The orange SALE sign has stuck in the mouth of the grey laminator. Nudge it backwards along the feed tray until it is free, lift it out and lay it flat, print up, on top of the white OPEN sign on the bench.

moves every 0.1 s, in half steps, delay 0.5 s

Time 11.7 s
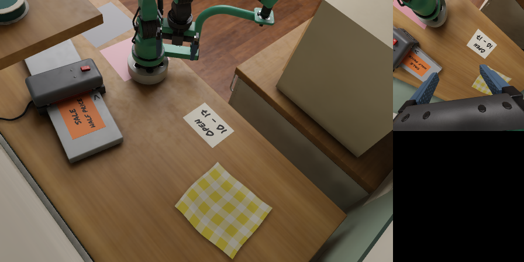C558 R512662402500600500600500495076

hold
R493504499
R480512498500498503500
R459524498499494507500
R438538497499492510484
R422546494499492513500
R415550493498490514480
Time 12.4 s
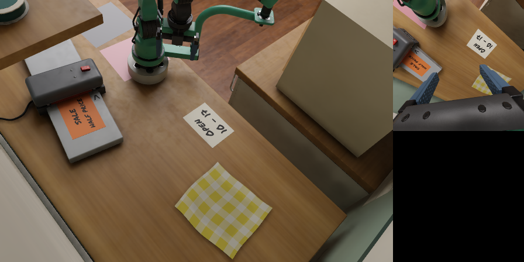C558 R512662402500600500600500495076

R412552493498490514500
R411554494499490513500
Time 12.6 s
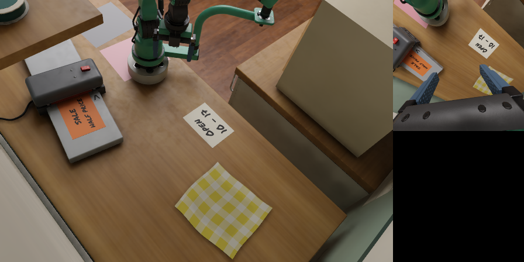C558 R509664401499600500600501497076

R411554494499490513500
R411556494498490514500
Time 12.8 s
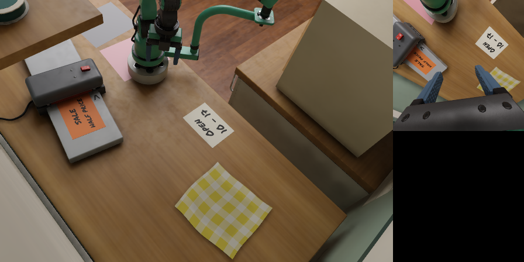C558 R499670401494600499600506500060

R409556493498490514500
R410556492498490514500
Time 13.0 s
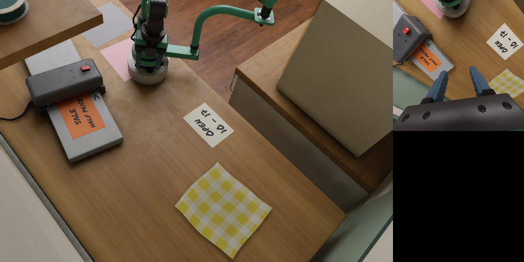C558 R490676400489599498599511504040

R413558492498488514500
R416560491498488514500
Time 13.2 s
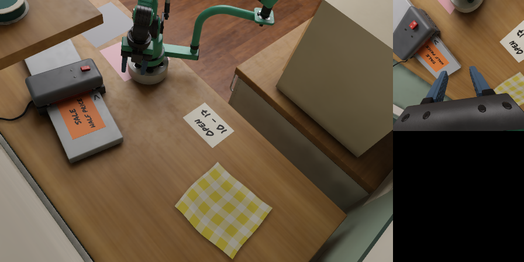C558 R480682399485599497599515508040

R419562491498490514500
R419566494498490514500
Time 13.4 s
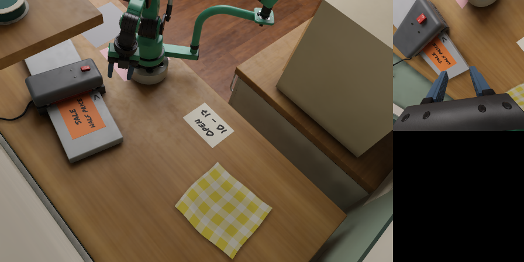C558 R470688399480598496597520511040

R426566492498488514500
R433566493498488517500
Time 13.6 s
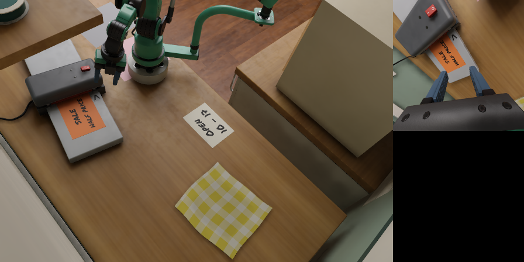C558 R461694398475597494596525515040

R447554495498490514500
R466536496499494510500
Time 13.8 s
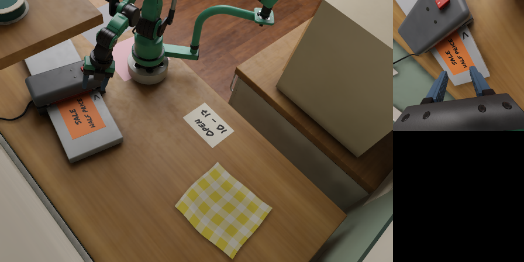C558 R452701397471595492593530519040

R481520497
R493508499
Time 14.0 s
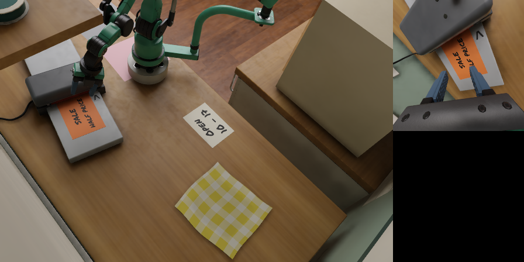C558 R444709396466594490591535522040

hold
hold
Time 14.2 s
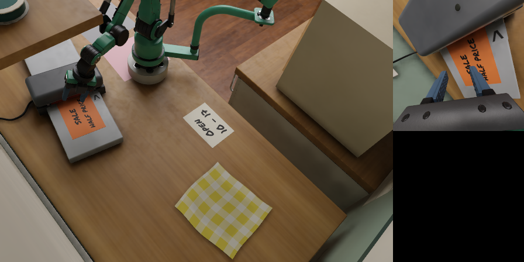C558 R438715396461591488588540526040

hold
R500512500
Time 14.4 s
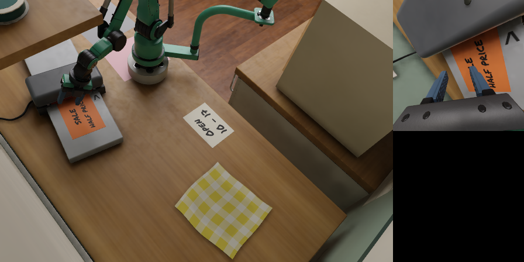C558 R436717396460591488587542526040

R500524500
R500532500
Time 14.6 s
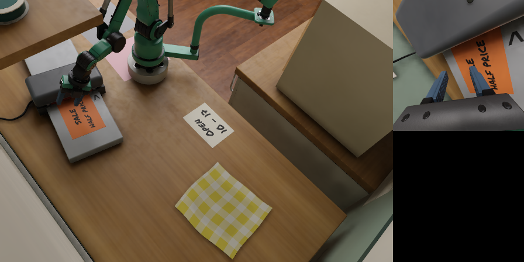C558 R435717396459591488587542526040

R500536500
R499528499
R500516497
R501508499
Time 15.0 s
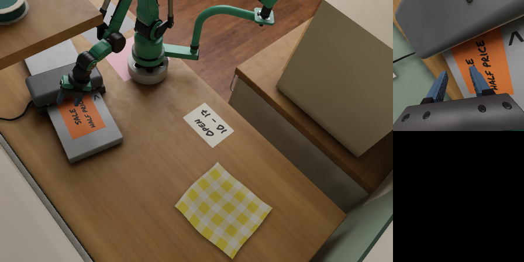C558 R435719396459591488587542526040

R501504499
R503502497
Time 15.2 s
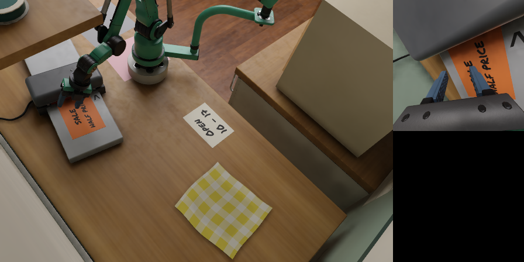C558 R435722396459591488587542526040

R504502496
R504502493
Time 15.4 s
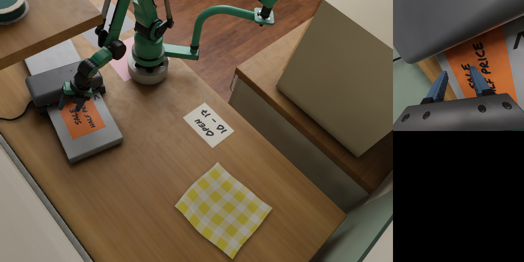C558 R435726396459591488587542526040

R505502491
R506502487
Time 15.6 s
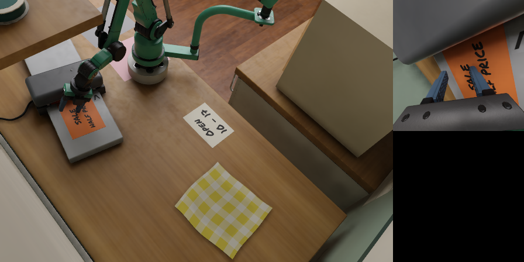C558 R435726395459591488587542526040

R508502485
R505502488
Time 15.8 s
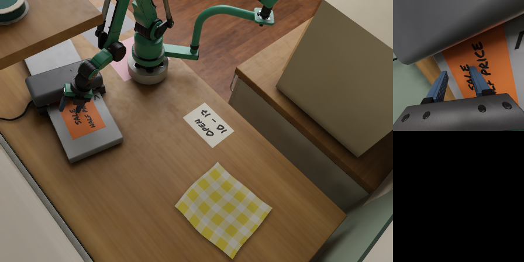C558 R435726395459591488587542527039

R505502491
R503502494
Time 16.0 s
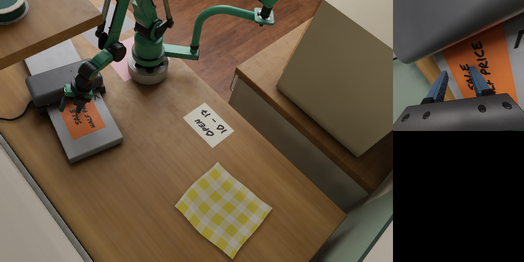C558 R436726395459591488587542527039

hold
hold
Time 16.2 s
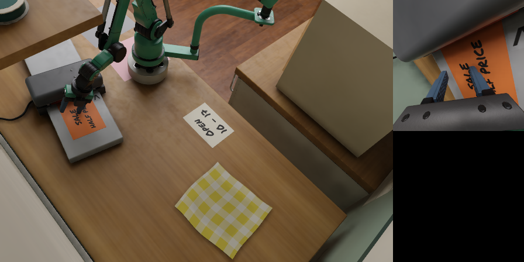C558 R436726394460591488587542527040

hold
hold
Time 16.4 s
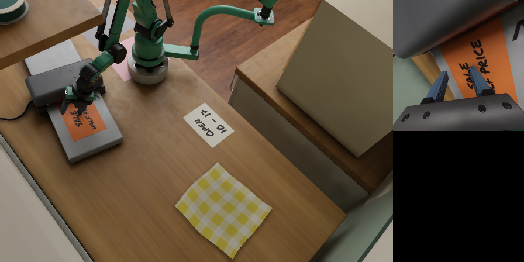C558 R437726393460591488587542527040

hold
hold
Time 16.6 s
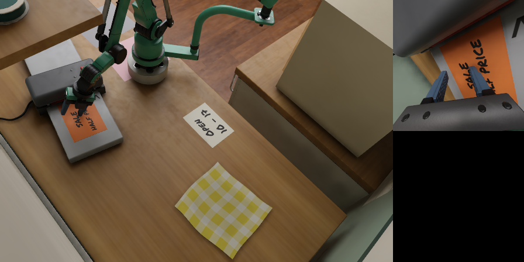C558 R437726392460591488587542527040

hold
hold
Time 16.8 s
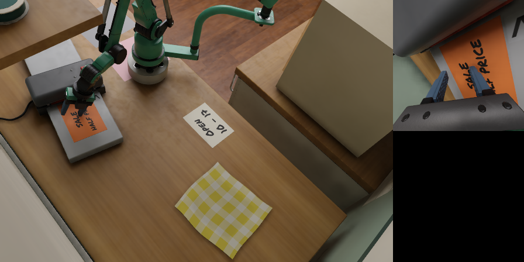C558 R437726392460591488587542527040

hold
hold
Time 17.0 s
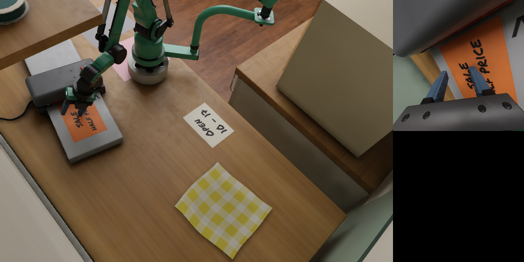C558 R437726392460591488587542527040

hold
hold
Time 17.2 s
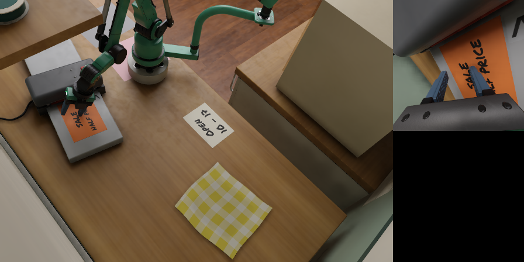C558 R437726392460591488587542527040

hold
R503502494
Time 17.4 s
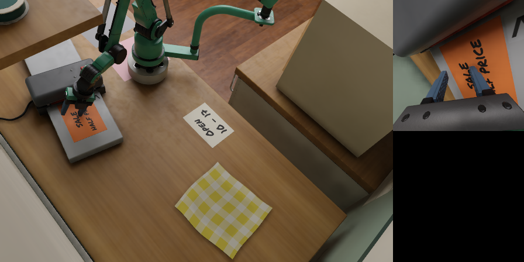C558 R437726392460591488587542527040

R505502488
R510504480
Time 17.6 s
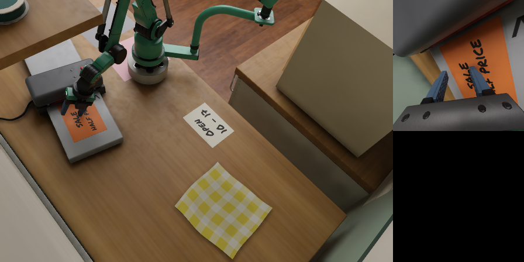C558 R437726392460591488587542527040

R516504471
R519504464
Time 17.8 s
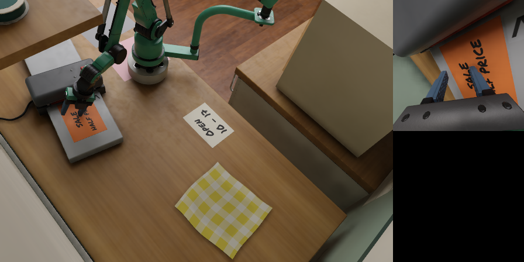C558 R437726392460591488587542527040

R521504459
R521504457
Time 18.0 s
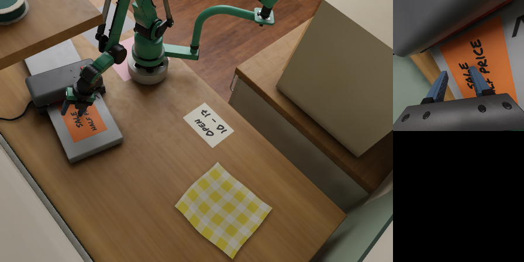C558 R438726392460591488587542527040

R520504454
R520504454
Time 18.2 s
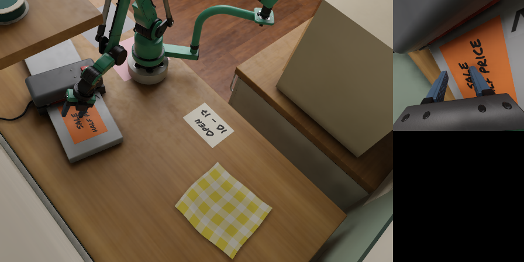C558 R439726389460591488587542527039

R519504455
R519504455
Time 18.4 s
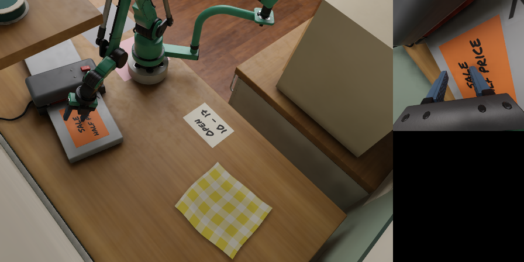C558 R441726386460591488587542527039

R521504457
R517504464
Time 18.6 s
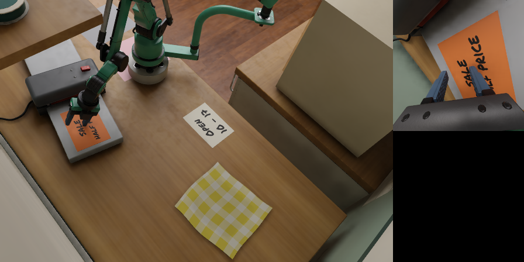C558 R443726382460591488587542527040

R513504474
R506504484
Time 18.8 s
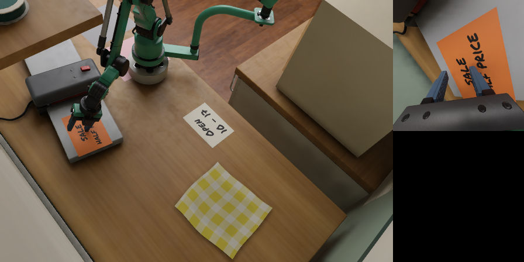C558 R445726378460591488587542527039

hold
hold
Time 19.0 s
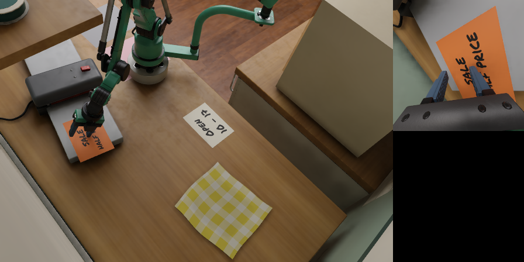C558 R447726373460591489587542527039

hold
hold
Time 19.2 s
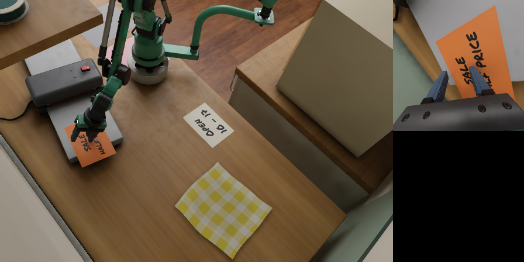C558 R449726369460591489587542527039

R501496499497498506500
R506488500498498511489
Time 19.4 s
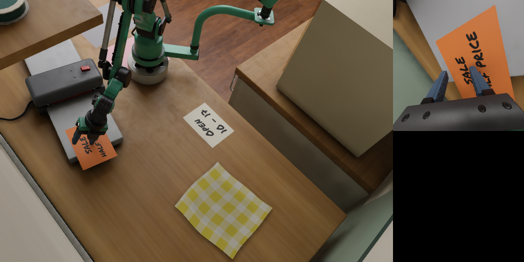C558 R450726368460591488587542527040

R518480501497498521500
R531474501496498529500
R547478502497498533500
R561486501497498536500
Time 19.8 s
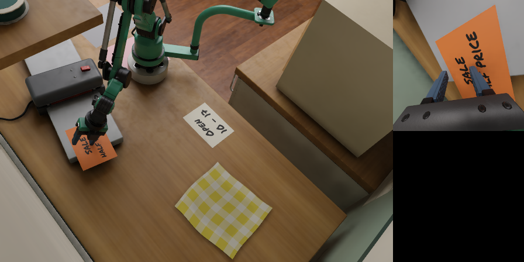C558 R450726368459591488587542527040

R567498501496496537500
R567508501497496536500
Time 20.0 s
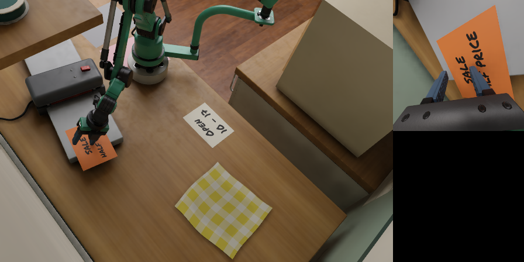C558 R450725368456589487585545527040

R554516500497498533500
R541522502499498531500
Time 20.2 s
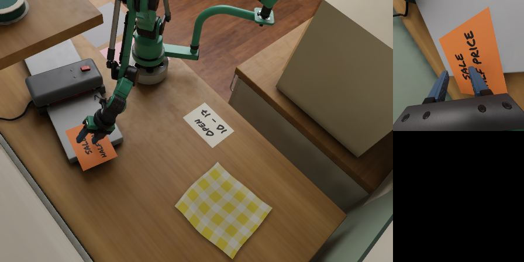C558 R455722368445582485577557527029

R526520502500498524500
R513514501499498516500
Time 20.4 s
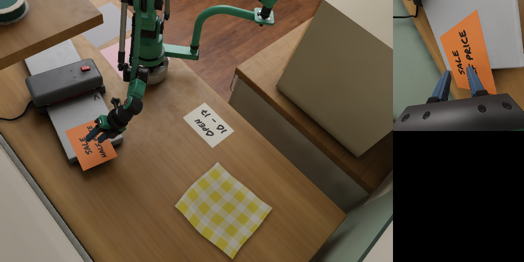C558 R460721368437576484571565527029

hold
hold
